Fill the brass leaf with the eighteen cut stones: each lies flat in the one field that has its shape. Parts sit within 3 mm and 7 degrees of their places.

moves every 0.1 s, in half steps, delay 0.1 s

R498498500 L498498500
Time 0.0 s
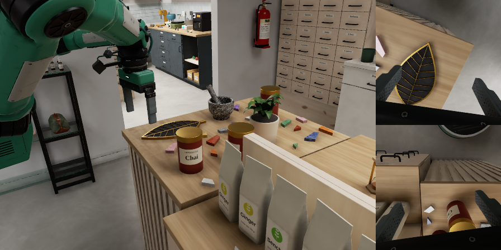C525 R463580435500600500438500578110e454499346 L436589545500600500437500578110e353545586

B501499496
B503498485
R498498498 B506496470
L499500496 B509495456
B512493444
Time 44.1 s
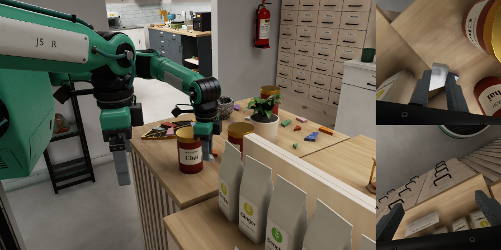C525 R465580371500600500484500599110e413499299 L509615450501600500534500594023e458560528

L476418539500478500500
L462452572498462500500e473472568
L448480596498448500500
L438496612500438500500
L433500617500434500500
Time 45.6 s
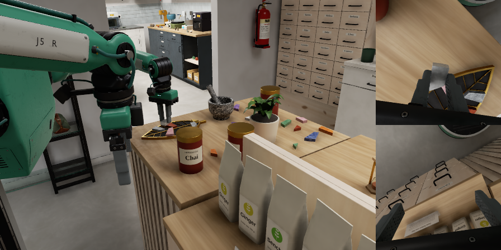C525 R465580372500600500484500599110e413499299 L468623524501600499410501544023e402561590

L443564595500446500500
L450560586500452500500
L466550559500466500500
L481542532502482500500
L492524512502492500500
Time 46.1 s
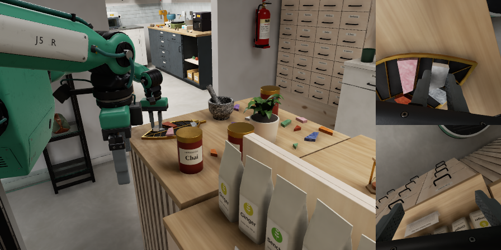C525 R464580372500600500484500599110e413499299 L458638542501600499400501509023e383564595

hold
L500496498500500500500
hold
L498498498
L498508498
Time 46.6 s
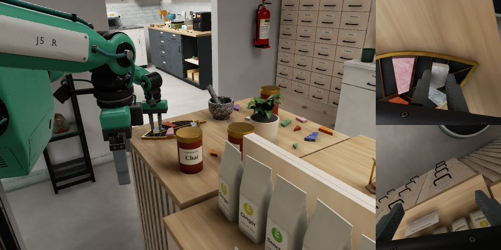C525 R465580372500600500484500599110e413499299 L458639542501600500400501508023e383565595

L500518498
L500520498
L498518498
L498510498
L498504498500500500510
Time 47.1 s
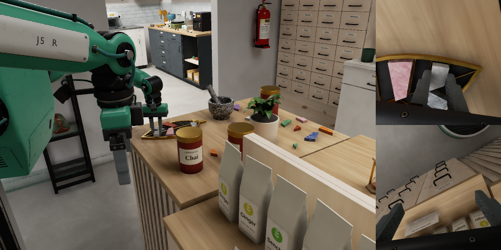C525 R465580372500600500484500599110e413499299 L458643542501600500400501508023e384566595

L498500500500500500509
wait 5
L498498498
L499498496
hold
hold
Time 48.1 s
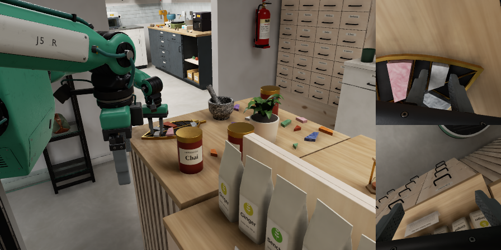C525 R465580372500600500484500599110e413499299 L458644542501600500400501508032e384566595

L498498498
hold
L498494498
L499476496
L505454491500502500505
L523440470500512500500e534482494
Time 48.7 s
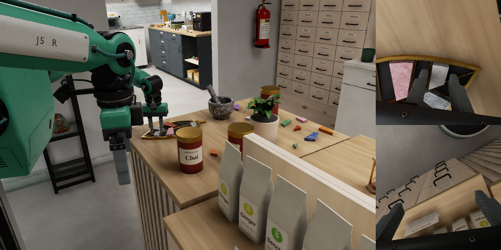C525 R465580372500600500484500599110e413499299 L459639541501600500400501508037e384565595

L543436444500522500500
L560436425500528500500
L569434415500530500500
L570434411500532500500
L569432409500532500500
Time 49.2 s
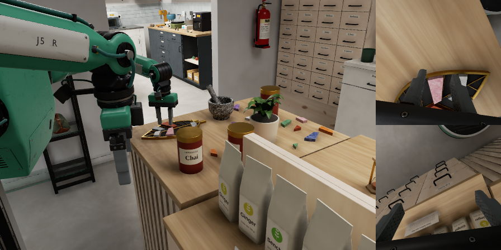C525 R465580372500600500484500599110e413499299 L474622522501600499405501532037e407561588

L566434411500532500500e600474444
L568436411500532498500
L567444415500532498500
L568456413500532500500
L571476408500534500500
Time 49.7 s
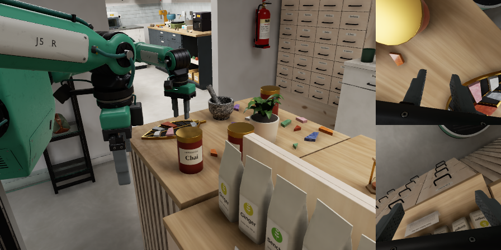C525 R465580372500600500484500599110e413499299 L492608500500600499418500558037e431556571

L577490403500536498500
L578498399500538498500
L578500401502536498500
L578500401502536498500
L575502404500536498500
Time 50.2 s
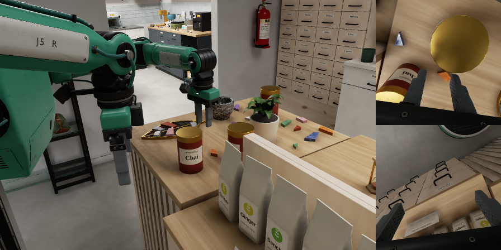C525 R465580371500600500484500599110e413499299 L512607474500600500441500581037e451555544

L561520420500530498500
L547544443500522498500
L532578464500516498500
L522606476500512498500
L514620485
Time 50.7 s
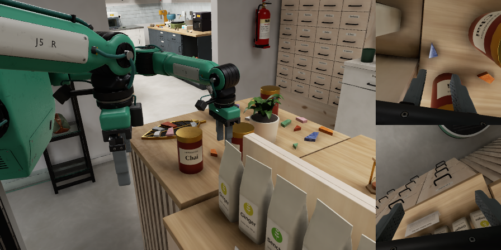C525 R465580371500600500484500599110e413499299 L524621458500600500459500591037e459563525

L507612493500502498500
L500584498
L496558503
L496526503
L496508503
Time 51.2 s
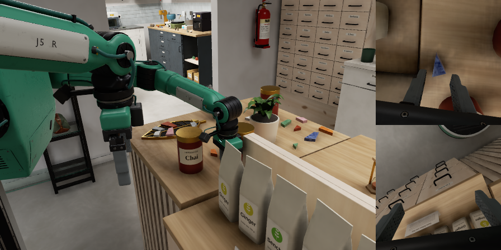C525 R465580371500600500484500599110e413499299 L525641457501600500460500591037e458573522

hold
hold
hold
L498498502
L497498505
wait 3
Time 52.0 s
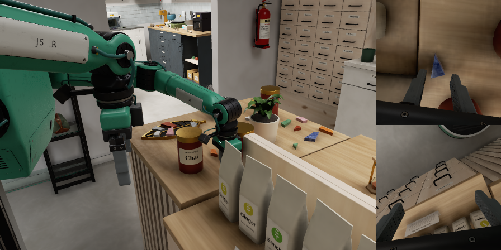C525 R465580371500600500484500599110e413499299 L525641457501600500460500591037e458573522

L498510502
L498522502
L498522502
L498510500
hold
L496500501
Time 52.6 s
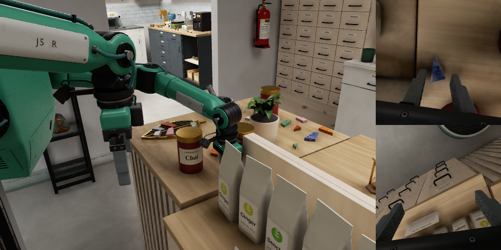C525 R465580371500600500484500599110e413499299 L525645457501600500459500591037e458575521

L496498503500500500463
hold
hold
hold
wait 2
L498474500
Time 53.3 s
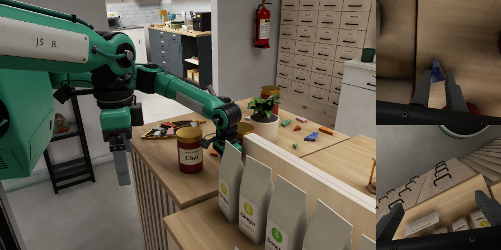C525 R465580371500600500484500599110e413499299 L525646458501600500459500591022e458575521

L498448500
L496414503
L493392505
L488376514
L480378524
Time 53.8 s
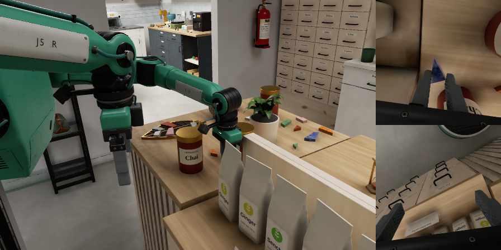C525 R465580371500600500484500599110e413499299 L525627458501600500459500591022e458564525

L473388531
L468408536
L454442553500498500500e476466561
L437474572
L422492589500498502500
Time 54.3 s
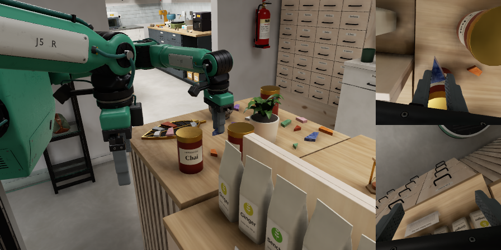C525 R465580371500600500484500599110e413498299 L516604468502600500459500591022e453553541

L415500596498498502500
L413500598500498502500
L413502596500496502500
L416506592
L420516591
